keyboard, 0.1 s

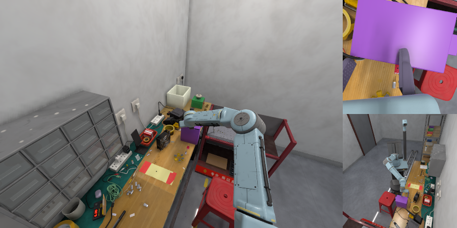R 142 624 742, 14 77 63, 99 -17 -1, 72. Base. Camera 1558, 0 58 82, 100 0 0

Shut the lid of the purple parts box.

> f4
